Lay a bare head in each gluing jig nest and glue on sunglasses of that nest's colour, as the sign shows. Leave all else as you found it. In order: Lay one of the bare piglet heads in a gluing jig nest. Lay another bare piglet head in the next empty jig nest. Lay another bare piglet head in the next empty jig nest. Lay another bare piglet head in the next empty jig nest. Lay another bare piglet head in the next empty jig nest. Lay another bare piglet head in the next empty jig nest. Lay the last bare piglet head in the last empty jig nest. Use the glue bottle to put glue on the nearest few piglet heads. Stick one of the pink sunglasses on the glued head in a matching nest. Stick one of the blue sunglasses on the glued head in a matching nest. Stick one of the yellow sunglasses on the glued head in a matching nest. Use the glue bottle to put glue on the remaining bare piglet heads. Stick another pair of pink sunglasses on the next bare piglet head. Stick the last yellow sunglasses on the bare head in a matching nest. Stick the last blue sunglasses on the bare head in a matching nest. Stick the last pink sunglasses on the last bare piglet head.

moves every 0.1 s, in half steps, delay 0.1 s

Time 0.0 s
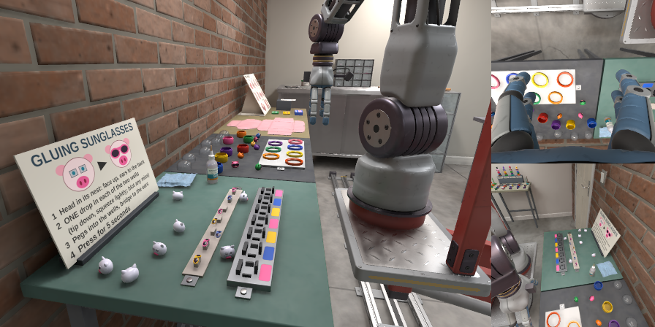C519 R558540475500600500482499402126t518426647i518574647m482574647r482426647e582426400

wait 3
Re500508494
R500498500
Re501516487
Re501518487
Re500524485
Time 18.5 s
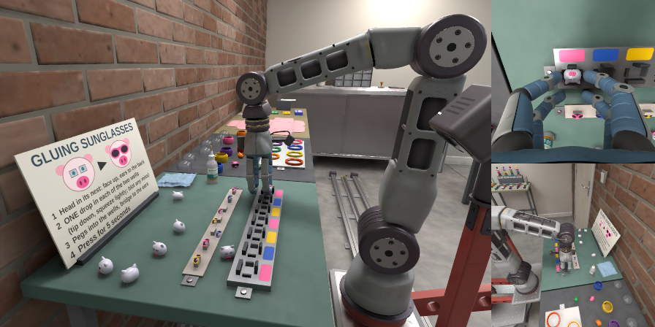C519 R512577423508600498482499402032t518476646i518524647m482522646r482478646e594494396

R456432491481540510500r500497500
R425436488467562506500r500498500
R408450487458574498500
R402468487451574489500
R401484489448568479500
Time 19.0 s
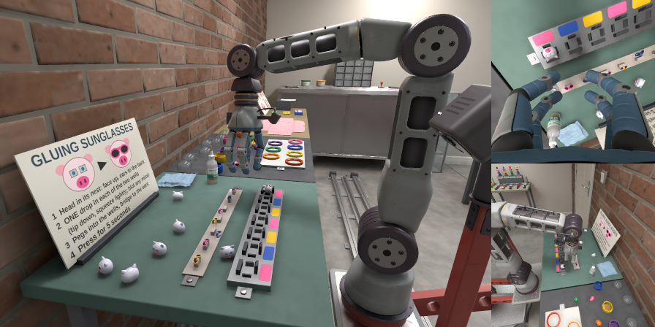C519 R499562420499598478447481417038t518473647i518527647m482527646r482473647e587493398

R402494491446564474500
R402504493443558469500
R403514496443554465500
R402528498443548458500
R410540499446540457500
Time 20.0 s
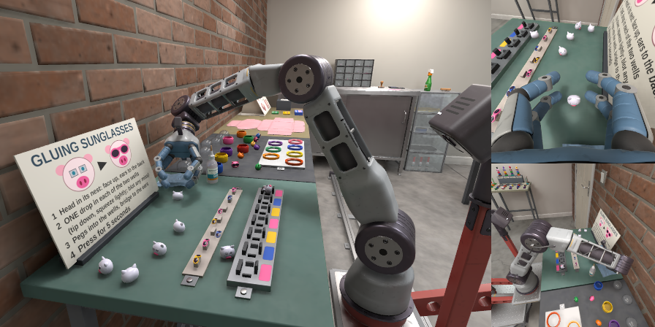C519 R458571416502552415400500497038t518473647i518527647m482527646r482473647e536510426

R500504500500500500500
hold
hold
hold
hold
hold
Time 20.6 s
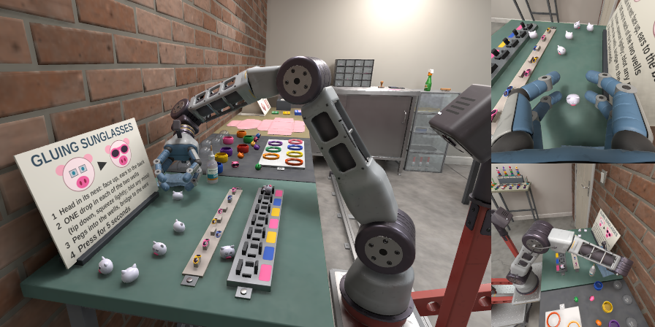C519 R458572416502552414400501498038t518473647i518527647m482527646r482473647e536510426

R501508498
R501518498
R501526498
R501528498t500502500i500498500m500499500r500502500
R500522500t500505500i500494500m500495500r500505500
R500512500t500508500i500491500m500492500r500508500
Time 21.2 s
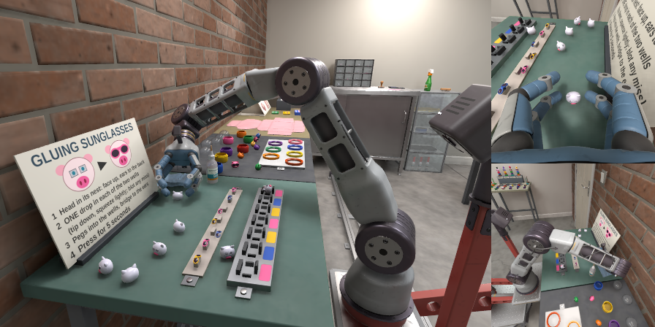C519 R458575415502552414400501498038t518473647i518527647m482527646r482473647e535511427

Rt500510500m500489500r500510500
Rt500505500i500494500m500495500r500505500
Ri500497500m500499500r500501500
Rt500501499i500495498m500495498r500506498
Rt500504498i500492496m500490496r500510496
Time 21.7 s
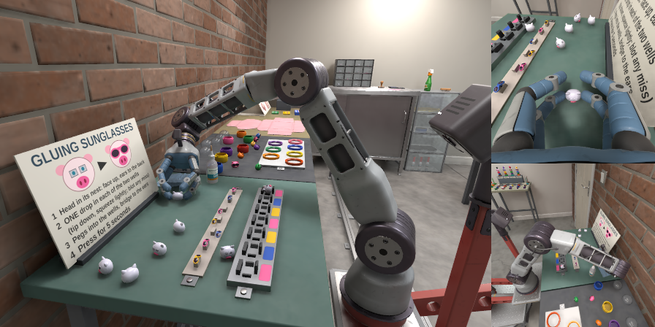C519 R458578415502552414400501498019t518483647i518518647m482520647r482480647e534511427

hold
Rt500503499i500495498m500491497
Ri500498500
hold
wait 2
R500496500t500499500i500502501m500493498r500507498
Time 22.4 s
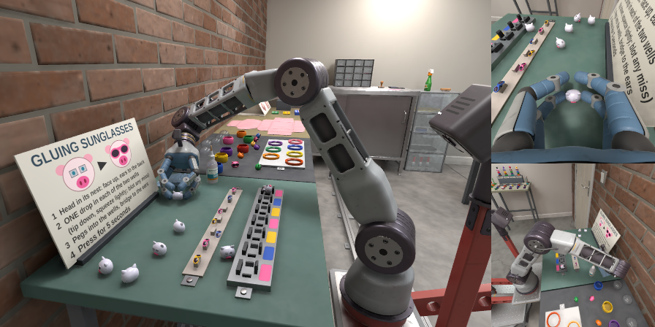C519 R458578415502552414400501498006t518487645i518510644m482519646r482481646e534511427

R503490499501500498500i500501500m500492497r500509497
R510476497506504491500t500500499i500500499m500491497
R519464495512510481500t500501500i500499499
R539466489525524458500
R556478483537536439500
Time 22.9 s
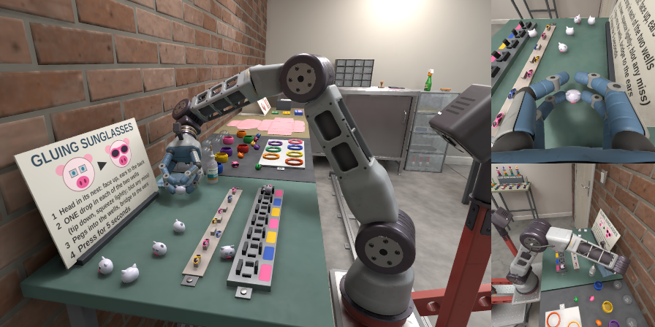C519 R461573415503556417401510503006t518487644i518510643m482519646r482481646e537509425

R568488482544546431500
R571496483548552433500
R572498486551558436500
R576500487553562441500
R578502488555564449500
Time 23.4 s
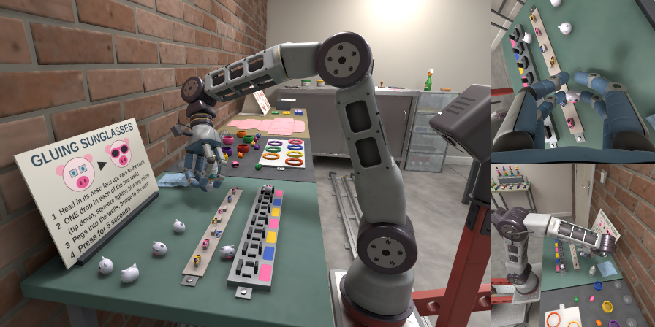C519 R477571412511579440426547548006t518488645i518510643m482519646r482481646e554499413

R582502489556566456500
R583502492557570464500
R587502493559570472500
R585504493557568482500
R576504493550560488500
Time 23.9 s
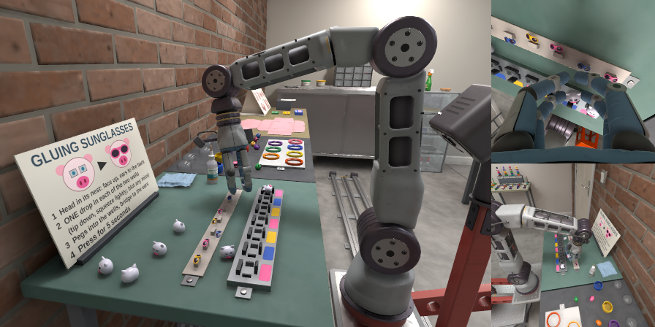C519 R500573411518596479492522597006t518488645i518510643m482519646r482481646e576494401

R552506495535540494500
R527508498519522497500
R509506499
hold
R500500500
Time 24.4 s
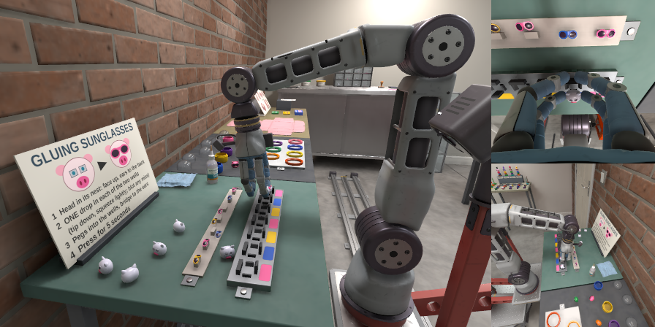C519 R510574411518598496518501598006t518488645i518510643m482519646r482481646e590494398

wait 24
R500506500
R500512500
R501518498
R501520498
R500514500t500497500i500503501m500494498r500506498
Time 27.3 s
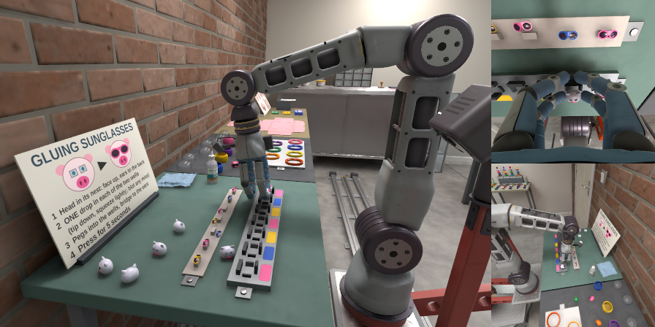C519 R510576411518598496518501598006t518488645i518510643m482519646r482481646e589493398

R499508502t500493502i500509503m500500499r500500499
Rt500490502i500513503m500503500r500497500
Rm500504500r500496500
Rm500503501
Rt500498500
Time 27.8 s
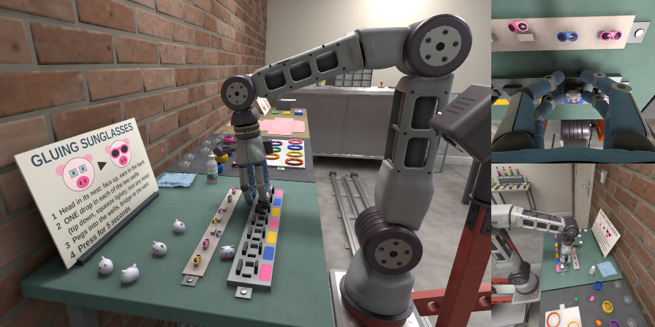C519 R510579411518598496518501598026t518479646i518520646m482522646r482478646e589493398

hold
R501498498
R501494498502500507500m500499500
R503490499503500519500
R506488500507500531500
R507488498508500540500
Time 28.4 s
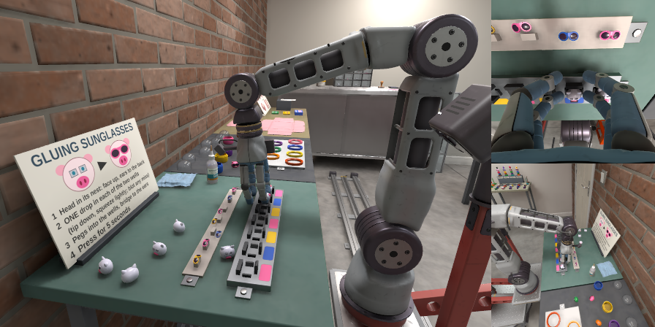C519 R510578410515599496518501598030t518477646i518523646m482524647r482476646e593494398

R507490498509500547500
R509494499509500549500
R509500499508500544500r500501500
R507504498506500533500t500503500i500497500m500496500r500503500
R503506499504500517500t500505500i500496500m500495500r500505500
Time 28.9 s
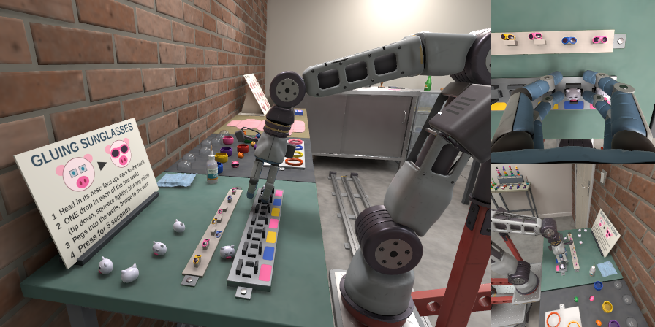C519 R511576411475597504518501598030t518477646i518523646m482523647r482476646e618498393

Ri500496500m500494500
Rt500505500i500496500m500494500r500505500
Rt500504500i500496500m500499499r500499500
Rt500501499i500498499m500495498r500503499
Rt500503498i500494498m500490496r500509497
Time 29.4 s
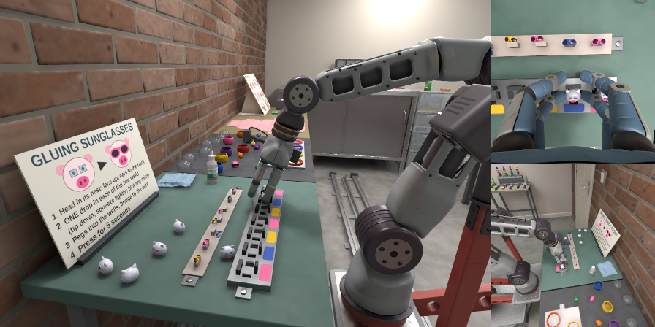C519 R511576411468595505518500598019t518483646i518518646m482520648r482479647e623500393

Rt500504498i500494497m500489496r500511496
Rr500510497
Rt500502500i500497499m500490497
Ri500499500
hold
hold
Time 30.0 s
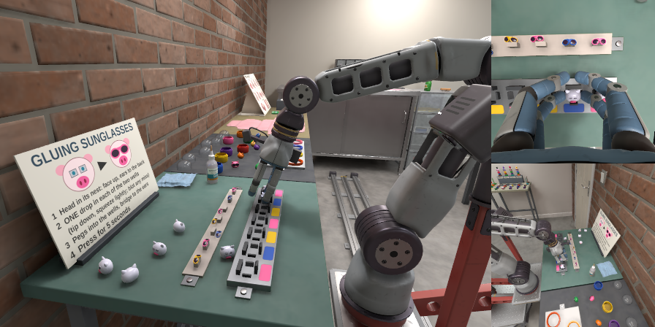C519 R511576411468595505518500598007t518488645i518511644m482519646r482480646e622500393

R500498500
R500496500
R497494501497500490500
R493492502492502476500
R488496502491502462500
R490502504490500455500m500490497
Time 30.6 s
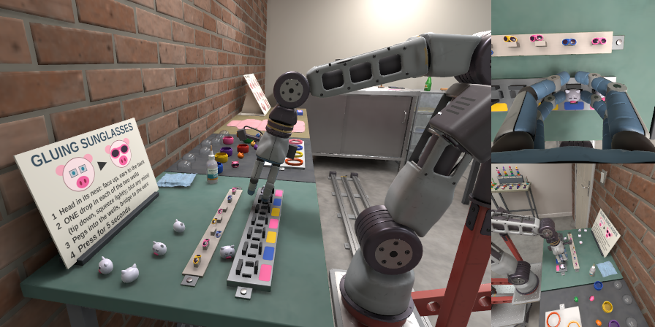C519 R510575411479598503518501598007t518488645i518511644m482519646r482480646e618498393

R492510503490500455500
R495514502490500460500
R497514501493500474500t500498500i500501501m500492498r500508498
R499510502496500488500t500494501i500506502m500497499r500503499
R500504500t500490502i500511503m500503500r500498500
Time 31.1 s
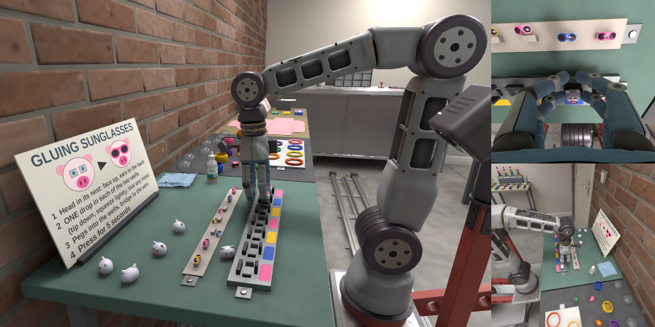C519 R510578411510599496519502598008t518487645i518511644m482519647r482480646e595494397

Rt500491502i500511502m500504500r500497500
Rm500504500r500497500
hold
Rt500499500r500499500
hold
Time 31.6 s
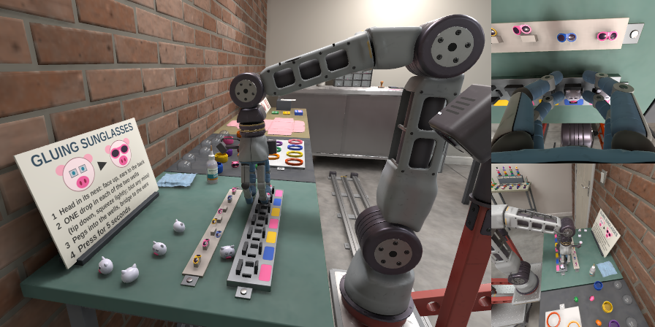C519 R510578411510599496519502598029t518477647i518522647m482523647r482477646e593494397

R500496500
R500490500499500502500t500498500i500502500m500502500r500499500
R493472495495496507500t500496500i500504500m500504500r500497500
R485460488487488516500m500503500
R466462476471474529500
R451472466460464540500
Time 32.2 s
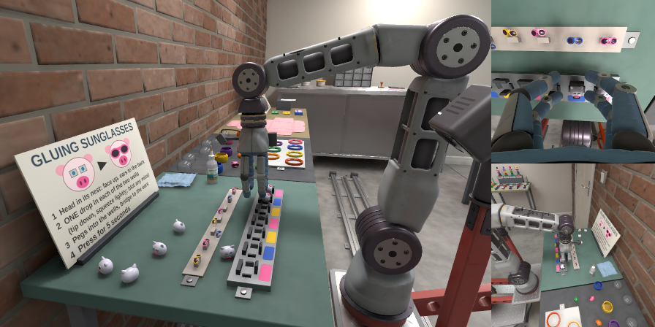C519 R507572409503599490513510599037t518473647i518526647m482527647r482474647e596494397

R440480461457458548500r500499500
R437486458460456553500
R436490455464458559500
R436494455470460565500
R435496453475464570500
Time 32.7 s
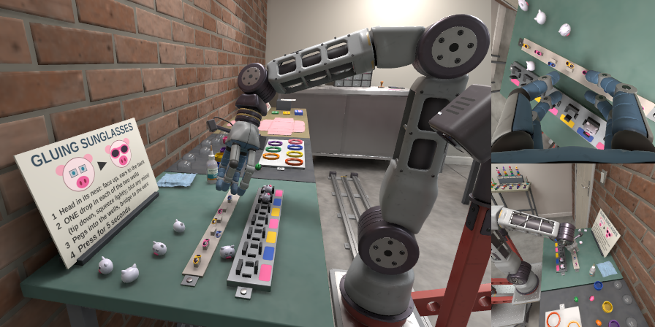C519 R491567397473584453467538586038t518473647i518527647m482527647r482473647e595494395

R431502451480468572500
R431508447487474572500
R431514447494480571500
R436520451499486562500
R445526459504492549500
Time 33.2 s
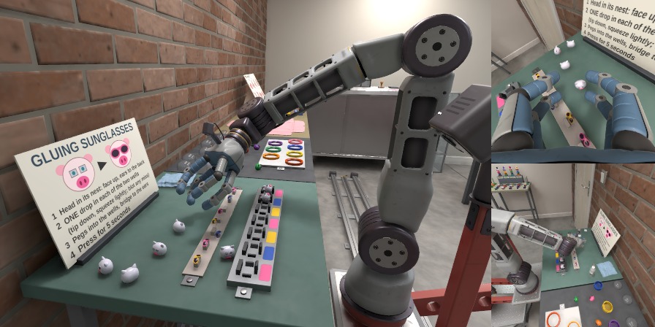C519 R475567385447554434432519571038t518473647i518527647m482527647r482473647e589494397

R465524473503496529500
R484518485
R495510496
hold
hold
